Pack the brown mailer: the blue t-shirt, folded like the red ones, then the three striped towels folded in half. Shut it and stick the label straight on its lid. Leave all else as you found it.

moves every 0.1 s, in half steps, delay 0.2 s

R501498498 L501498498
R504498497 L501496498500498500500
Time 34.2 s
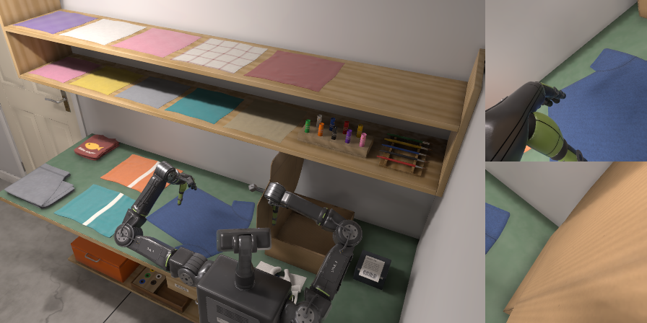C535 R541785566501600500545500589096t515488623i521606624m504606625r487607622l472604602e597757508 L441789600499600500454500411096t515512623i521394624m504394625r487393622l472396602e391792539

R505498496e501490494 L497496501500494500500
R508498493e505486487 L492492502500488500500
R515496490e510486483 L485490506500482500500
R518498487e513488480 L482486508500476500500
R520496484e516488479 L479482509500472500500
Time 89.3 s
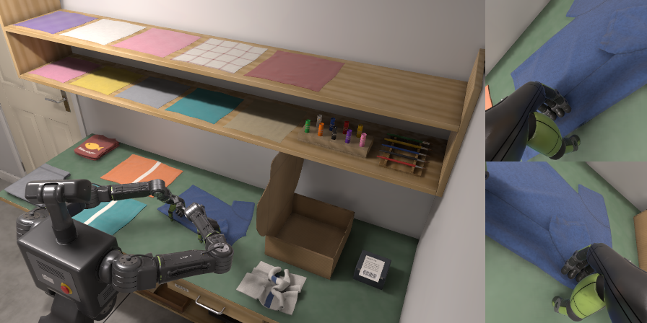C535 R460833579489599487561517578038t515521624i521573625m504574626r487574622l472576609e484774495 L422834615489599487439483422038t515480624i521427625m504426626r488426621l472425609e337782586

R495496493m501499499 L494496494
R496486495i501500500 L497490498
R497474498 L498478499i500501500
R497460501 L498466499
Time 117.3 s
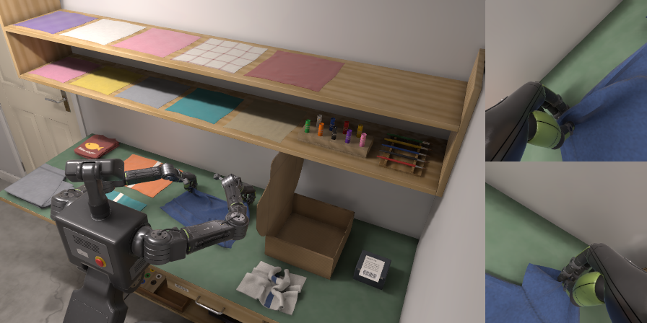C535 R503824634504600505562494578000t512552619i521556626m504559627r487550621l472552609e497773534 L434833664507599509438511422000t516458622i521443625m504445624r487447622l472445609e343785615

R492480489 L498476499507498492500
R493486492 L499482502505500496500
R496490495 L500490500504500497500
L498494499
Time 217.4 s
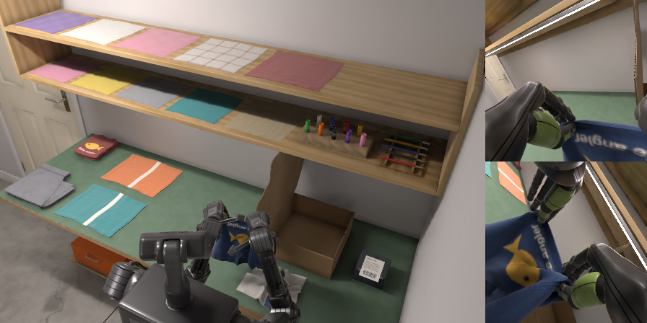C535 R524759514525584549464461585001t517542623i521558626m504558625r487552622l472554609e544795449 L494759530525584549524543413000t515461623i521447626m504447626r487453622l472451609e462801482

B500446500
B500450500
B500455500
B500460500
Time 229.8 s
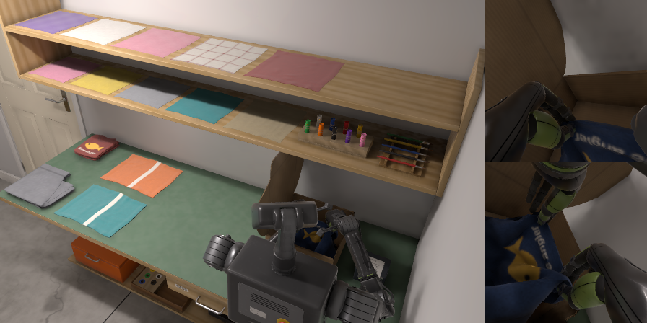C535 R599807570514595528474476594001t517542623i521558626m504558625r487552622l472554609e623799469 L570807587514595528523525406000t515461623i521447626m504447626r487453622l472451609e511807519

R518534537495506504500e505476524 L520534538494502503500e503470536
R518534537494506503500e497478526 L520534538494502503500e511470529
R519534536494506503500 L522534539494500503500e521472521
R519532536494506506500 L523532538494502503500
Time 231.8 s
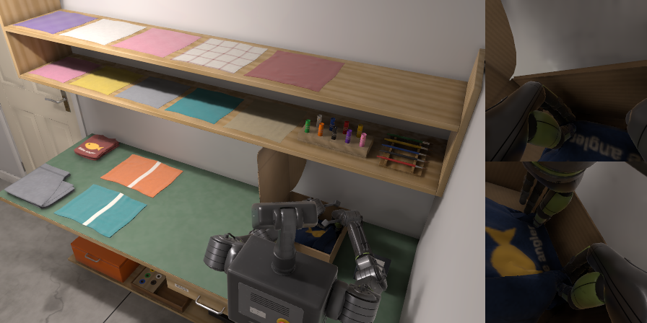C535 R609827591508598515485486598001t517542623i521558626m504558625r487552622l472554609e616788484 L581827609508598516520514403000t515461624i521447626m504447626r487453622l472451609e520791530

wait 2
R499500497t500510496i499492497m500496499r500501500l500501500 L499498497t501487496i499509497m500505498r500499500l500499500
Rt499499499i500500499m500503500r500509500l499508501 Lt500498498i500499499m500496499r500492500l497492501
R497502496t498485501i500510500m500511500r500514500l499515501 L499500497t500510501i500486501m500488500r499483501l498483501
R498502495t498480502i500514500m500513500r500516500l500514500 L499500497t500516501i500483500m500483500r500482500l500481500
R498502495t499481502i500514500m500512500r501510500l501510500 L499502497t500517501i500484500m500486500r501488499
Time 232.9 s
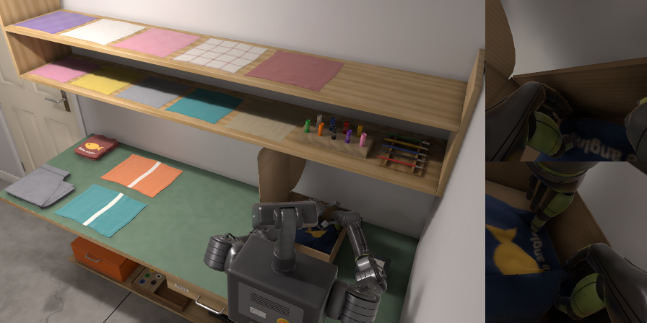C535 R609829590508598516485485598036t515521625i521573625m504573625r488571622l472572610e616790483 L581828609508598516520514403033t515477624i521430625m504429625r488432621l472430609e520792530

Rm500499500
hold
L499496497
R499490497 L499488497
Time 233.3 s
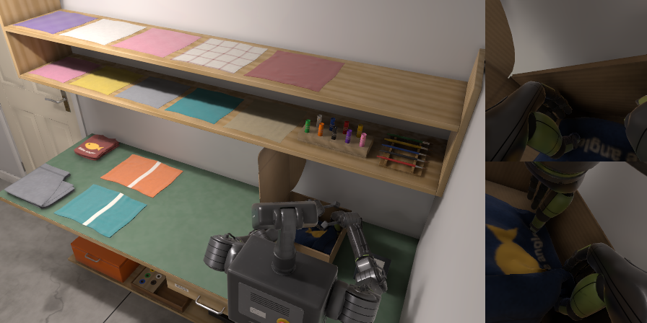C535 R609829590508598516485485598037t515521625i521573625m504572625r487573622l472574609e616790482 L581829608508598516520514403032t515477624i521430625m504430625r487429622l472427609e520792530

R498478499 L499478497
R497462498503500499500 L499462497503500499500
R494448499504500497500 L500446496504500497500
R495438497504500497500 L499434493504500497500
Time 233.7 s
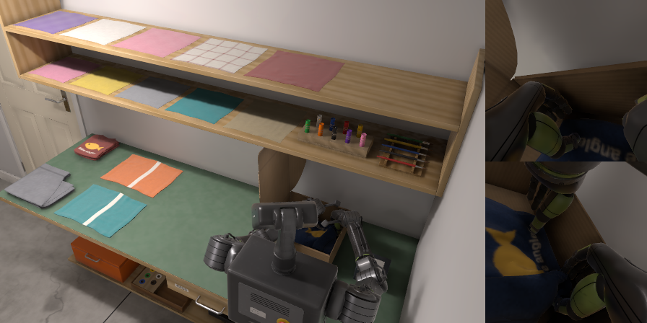C535 R608825590508598517485485598036t515521625i521573625m504572625r487573622l472574609e617789483 L581825608508598516520515403032t515477624i521430625m504430625r487429622l472427609e519792530

R495434493505502498500 L498430487506500497500
R492434482506502497500 L492430477509500496500
R487438470509504496500 L486434467509500496500
R482442458509504496500 L480440454509500496500e477514501
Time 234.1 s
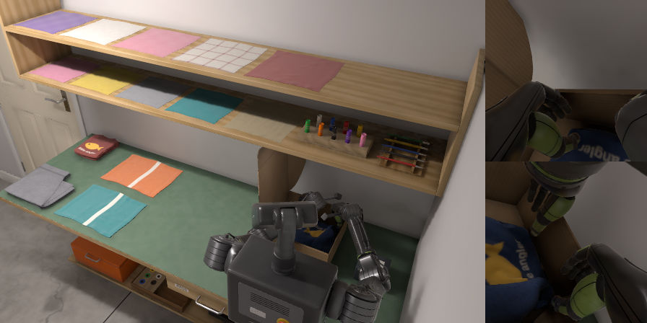C535 R607811588510597521486481597036t515521625i521573625m504572625r487573622l472574609e620788482 L581811605511597521520519404032t515477624i521430625m504430625r487429622l472427609e518792531

R478444449509504496500 L476444445509500496500
R476444445511504497500 L473444442510500494500
R476448443509504496500 L470446442507500495500
R477448446508504498500 L472448443506500497500
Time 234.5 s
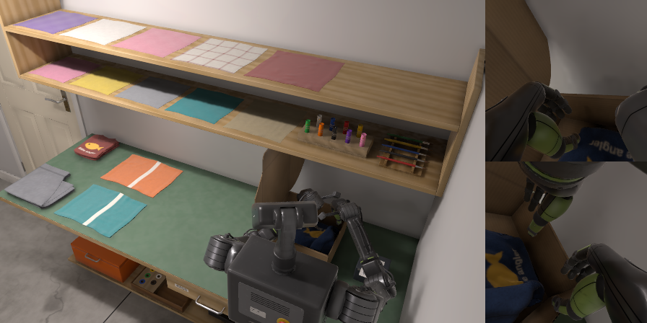C535 R603799578514595528488473596036t515521625i521573625m504572625r487573622l472574609e624792476 L577798595515595528520525405032t515477624i521430625m504430625r487429622l472427609e512796530

R481448448507506499500 L475448447505502498500
R483450449505508498500 L475450447505502498500
R483450447505508498500 L475452447505502498500e493498505
R482450446507508499500 L474452444504504500500e493496508
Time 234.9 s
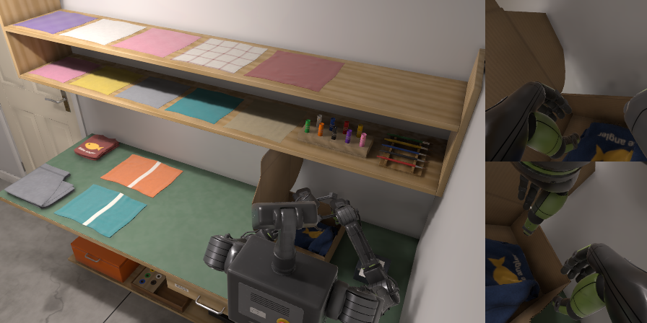C535 R599788567517593533492467594036t515521625i521573625m504572625r487573622l472574609e626793473 L572787583517593533520529407032t515477624i521430625m504430625r487429622l472427609e510798529

R483452445506508501500e508494498 L474452444504504500500e504500500
R485458448504506500500 L475458450505502498500e532520463
R489464455503506499500 L479466456504502500500e550532439
R492474468503504499500 L483478468e543524448
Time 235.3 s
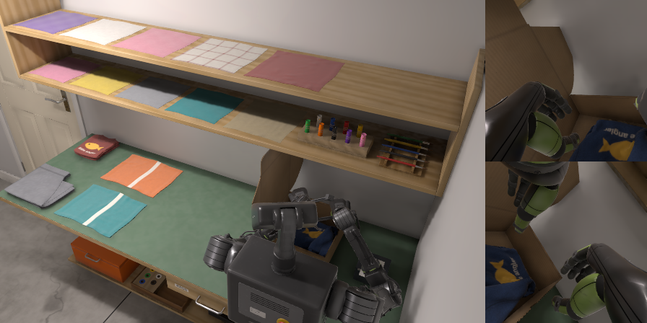C535 R596778556518591537497463593036t515521625i521573625m504572625r487573622l472574609e627793472 L566778572519591537518533407032t515477624i521430625m504430625r487429622l473427609e512799527

R495484481 L488486480502500501500e525512471
R498492492500502500500 Le512506486
R497496498 L497498498
hold
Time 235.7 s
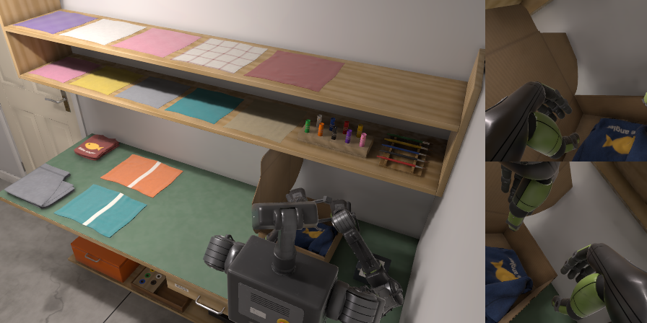C535 R596775551519590538500461592036t515521625i521573625m504572625r487573622l472574609e628792472 L564774567519591538517535408032t515477624i521430625m504430625r487429622l473427609e518803520

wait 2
R499498497
hold
R499496497 L498498499
hold
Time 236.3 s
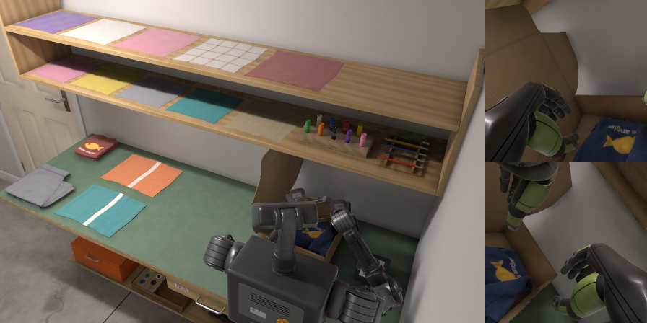C535 R595774551519591538500462592036t515521625i521573625m504572625r487573622l472574609e627792473 L564774567519591538517535408032t515477624i521430625m504430625r487429622l473427609e518803519

hold
L497498498
hold
L498498499 B496500500
B486500499
B477500498
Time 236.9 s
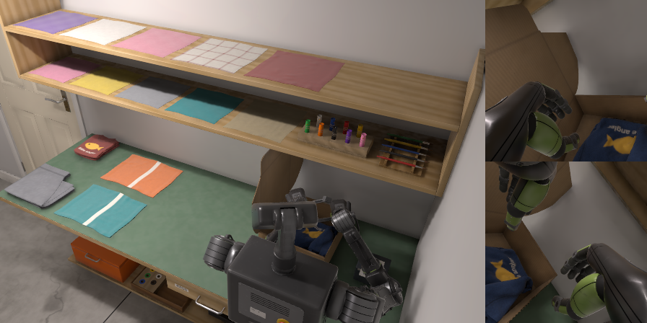C535 R595774551519591538500462592036t515521625i521573625m504572625r487573622l472574609e627792472 L564774567519591538517535408032t515477624i521430625m504430625r487429622l473427609e518803519

B477500499
hold
R500502504
hold
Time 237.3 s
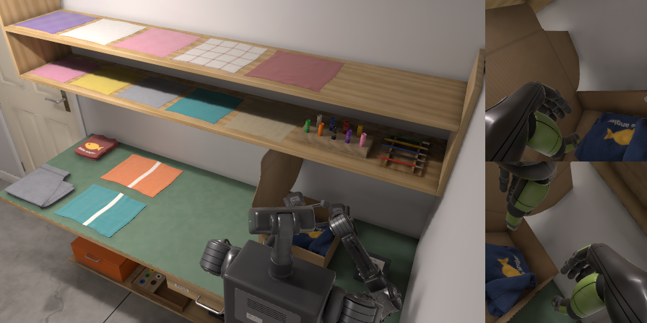C535 R591773542520590538500461592036t515521625i521573625m504572625r487573622l472574609e624792465 L560773558520590538517535408032t515477624i521430625m504430625r487429622l472427609e514803512

hold
hold
hold
hold
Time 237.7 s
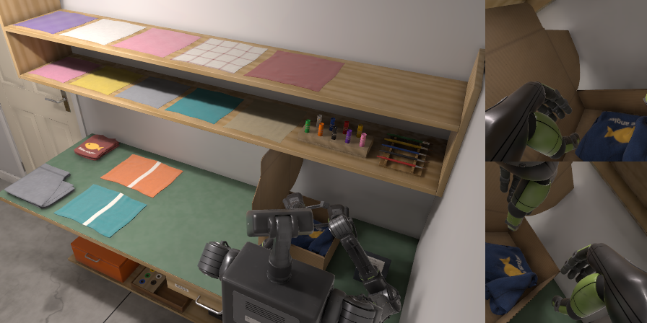C535 R592775545519591537500462593036t515521625i521573625m504572625r487573622l472574609e624792465 L561775561519591537517534408032t515477624i521430625m504430625r487429622l473427609e514803512

hold
hold
hold
R501502507m500501500l500501500 L502502505r500499500
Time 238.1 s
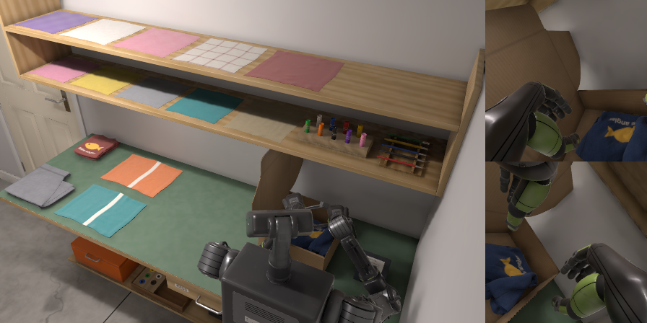C535 R591774543520590538500461592036t515521625i521573625m504572625r487573622l472574609e624792465 L561774560519591538517535408032t515477624i521430625m504430625r487429622l473427609e514803512

R501508514497500501500t500499500i500501500r500501500 L504508514499502502500t500501500i500498500m500498500r500498500l500498500e488496514
R504518530496498503500 L510518531496504503500e474488531
R506526547495498502500t500498500i500502500m500502500r500502500l500502500 L516526550495504504500t500503500i500497500m500497500r500497500l500497500e472488530
R510538560495498502500 L519536561495504504500r500498500e483492518
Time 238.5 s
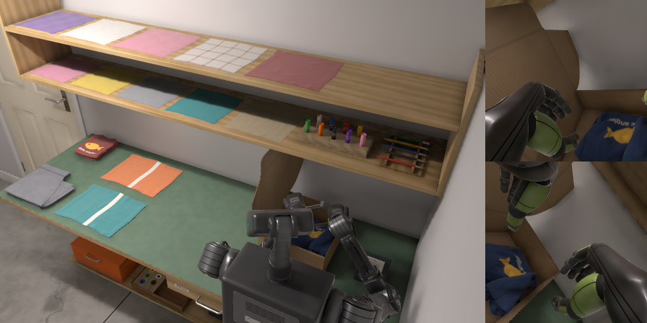C535 R592776546519591537500463593037t515521625i521573625m504573625r487573622l472575609e623792466 L562776562519591537516534407034t515477624i521429625m504429625r487428622l472426609e511802515

R513544567494498503500t500498500i500502500m500502500r500502500l500502500 L520544566494506506500t500503500i500497500m500497500r500497500l500497500
R514548565494498503500e504482514 L523548565494506506500
R513546562494496503500t500498500i500502500m500502500r500502500l500502500e507474516 L522548563494506503500t500503500i500497500m500497500r500497500l500497500
R519548561494498503500i500501500e496482520 L524550559494506503500e486484524
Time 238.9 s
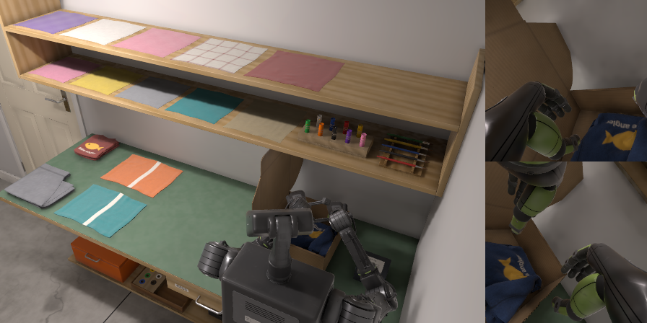C535 R594785560516593532499468595041t515519625i521575625m504575625r487575622l472577609e622790468 L566785576516594532511530405039t515480624i521426625m504426626r487425622l472423609e509800518

R514550561491498504500 L523552558494506506500e479472538
R514554561490498506500r500501500 L521556557492508507500e479466541
R515552559490498506500t500499500i500501500m500501500l500501500 L519558556490508506500t500501500l500499500e492468530
R516556557490498506500 L518562554489508508500e509474517
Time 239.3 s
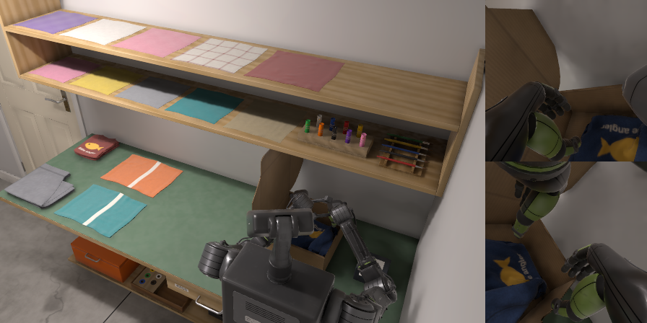C535 R598796574513596525498475597044t515517625i521576625m504576625r487577622l472579609e619787474 L570797589513596526506525403044t515483624i521423625m504423626r487423622l472421609e505795525

R517556555489498508500r500501500 L520562550489508508500m500499500e522476510
R515554547490498506500 L520558543492508507500e526476507
R514546540491500504500 L517552535493506505500
R508530527494500503500 L512536523496504503500
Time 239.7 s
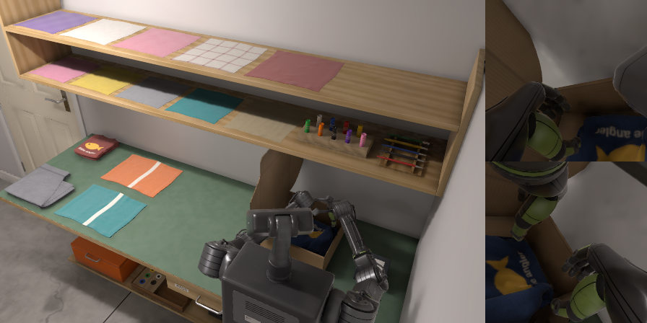C535 R601809586508598516498484599045t515517625i521577625m504577625r487577622l472579609e612781481 L574811601508598516500516401045t515483624i521423625m504423626r487423622l472420609e509790528

R504518514 L507520513499502502500
R504506505 L503508502499502502500
hold
hold
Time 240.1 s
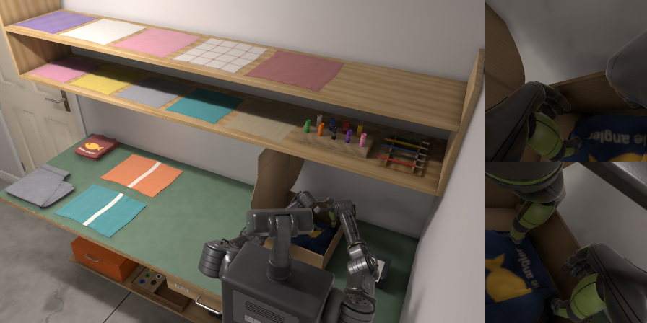C535 R602816591506599512498488599046t515517625i521577625m504577625r487577622l472579609e607777485 L575818606506599512497513401045t515483624i521423625m504422626r487423622l472420609e512787528

hold
R501502498499502502500e503490504 L503502499
R500506500499504502500r500501499e501486507 L506508501
R500514504499508502500e492484510 L510518503496502503500
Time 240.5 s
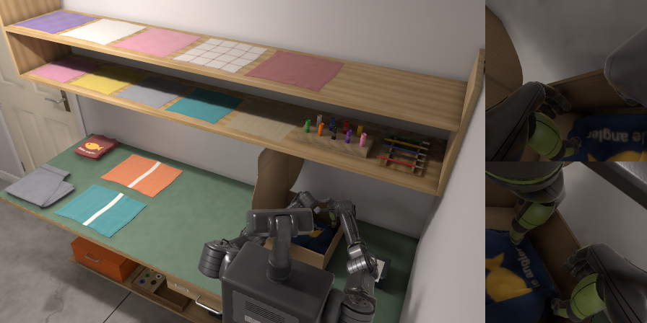C535 R603816592506599512498488599046t515517625i521577625m504577625r487577622l472579609e608776486 L576819606506599512497512401045t515483624i521423625m504422626r487423622l472420609e512787528

R501524507498512503500t500502500i500499500r500501500l500499500e483482514 L510526506494502503500
R502534505495514504500t500501500m500499500e475482516 L510536506494502503500
R501540503495514504500r500500501e471482518 L508540502494502503500
R497542501495510504500e467480518 L503538499495502504500
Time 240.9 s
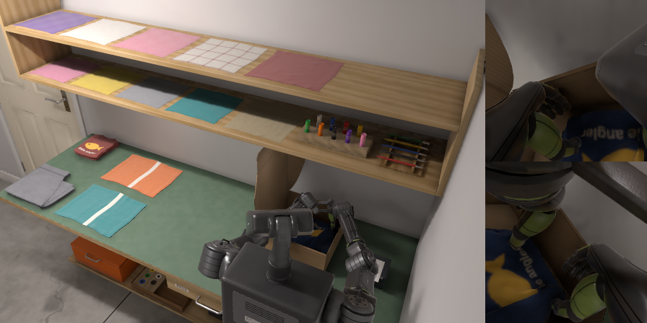C535 R603821593505599510506490599044t515518625i521577625m504577625r488578621l472579609e605773488 L578825607504600508495509400045t515483624i521423625m504422626r487423622l472420609e516784528

R500536500496506503500e461478522 L501534498496500503500
R498526499496502503500e457478520 L498524499497500501500
R499516497t500501500r499496500l500496500e462482515 L498514499t500499500r500504500l500504500
R498506495t501507499i500497500m500499500r500495500l500494500e484494507 L499506497t500493500i500503500m500502500r500506500l500506500
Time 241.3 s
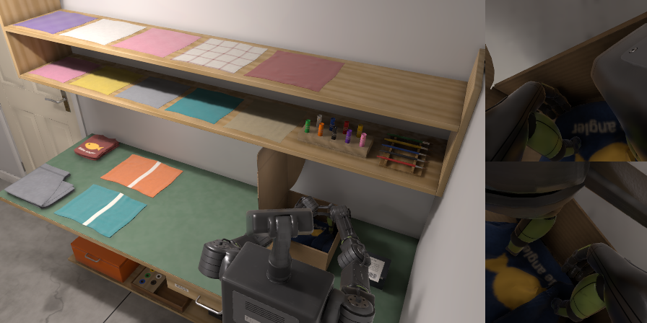C535 R603829594503600507512493599044t515518625i521576625m504576625r488577622l472579609e598769491 L578832608503600505495505400045t515483624i521423625m504422626r487423622l472420609e519783527

Rt501513497i500493499m500497499 L501500494t501486498i499507499m500504499
R500498491t501518496i499491498m500495499r500497500 Lt501482497i499509499m500506499l500503500
R500498491t501515497i499492499m500495499r500497500l500498500 L498498495t501485497i500509499m500506499r500503500l500503500
Rt500505500i500497500m500497500r500497500l500497500 L497496494t501490498i500507499m500506499r500504500l500504500
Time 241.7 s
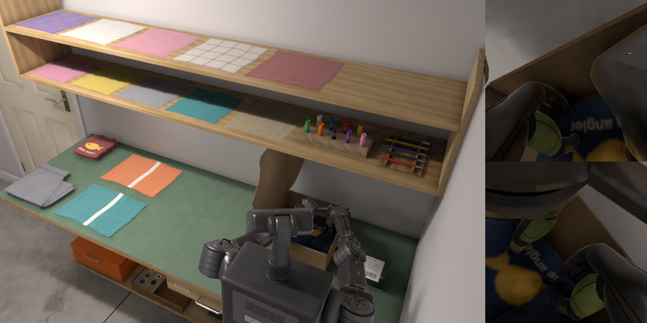C535 R603831594503600506512493599028t516529622i521570624m504573624r488572622l472573609e597769492 L578833607503600505495505400029t516472623i521429625m504426625r487429622l472426609e519783527

R499496490500502500500t500496502i500500501r500496500l500496500 L497496494t500493498i500506499m500506499r500505500l500505500
R499496490t499496502i500500501m500498501r500495500l500495500e512498500 L497498494t500494499i500505499m500505499r500505500l500505500
Ri500499500 L498498495i500504500m500504500r500504500l500504500
R499496493t500501500i500498500m500497500l500497500 L498498495t500496499i500504499m500503500r500504500l500504500
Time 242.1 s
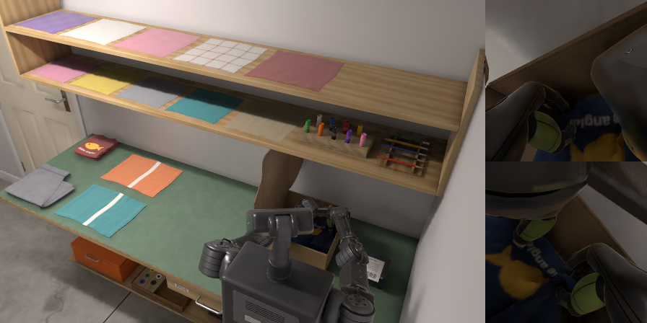C535 R603831593504600506512494599022t516532623i521567625m504570624r488567622l472569609e600769491 L578833607503600505495505400012t516462621i521437624m504433624r487434622l472431609e518784527

R499498490t500502500i500497500m500497500r500497500l500497500 L498496495t500495499i500505499m500503500r500503500l500503500
Lm500504500r500503500l500503500
Rm500498500 Lt500496500i500504500m500503500
Rt500502500i500498500m500498500r500498500l500498500 Lt500499500i500503500r500503500l500502500
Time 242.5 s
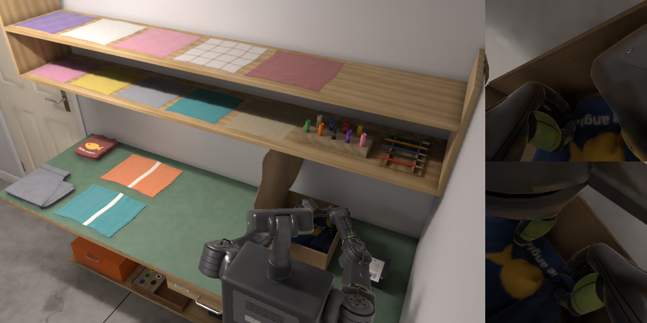C535 R603831593504600506512493599017t516533623i521565625m504567625r488563622l472565609e601770490 L578833606503600505495505400008t516461621i521439624m504436624r487438622l472436609e518785527

R498496495t500501500 Lt500501501i500502500l500503500
Rt500499500i500499500r500498500l500498500 Lt499502501i500501500r500503500
Rt500499500m500499500r500498500 Lt499503501m500501500
Rl500498500 Lt499503501i500500501r500502500l501501500
Rt500499501 Lt500503501
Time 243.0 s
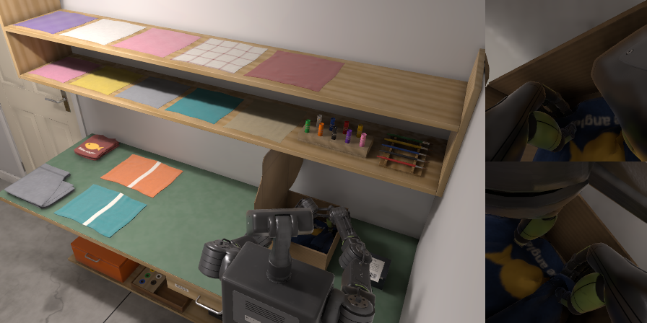C535 R603831593504600506512494599015t516534623i521563625m504565625r488560622l472562609e601770490 L578833606503600505495505400011t516464623i521439625m504437625r487441622l472439609e518785527

Ll500501500
Rt500498501 Lr500501500l500501500
Rm500499500r500499499 Lm500501501l500502500
Rt500503499i500498500m500498500 L500498496t500498499i500502499m500502500r500501500l500501500
R499498493t500506498i500497499 Lt500494499i500504499m500503500
R499500493m500498499r500499500 L499500497t500490497i500506498m500504499r500501500
Rt500504499i500498499l500499500 L499500497t501486496i500507498m500504499
R500502496t500503500i500498500m500498500 L499500497t501486495i499507497m500504498r500502500l500501500
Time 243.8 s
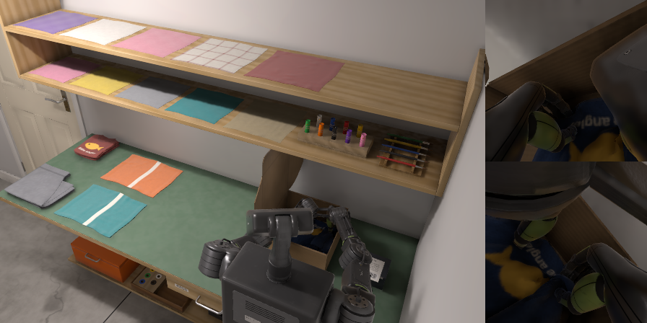C535 R603831593503600506512493599011t516536623i521561625m504563625r488559621l472561609e602770490 L578833606503600505495505400009t516464623i521440625m504439625r487443622l472441609e518785527

R500502496t500504499i500498500 Li499507498
Rt500506499i500497500m500498500 L499500497l500502500
Rt501508498i500495499m500497499r500499500l501499500 L499500497m500504499
R501500494t501509497i500494498m500496499r500498500l501498500
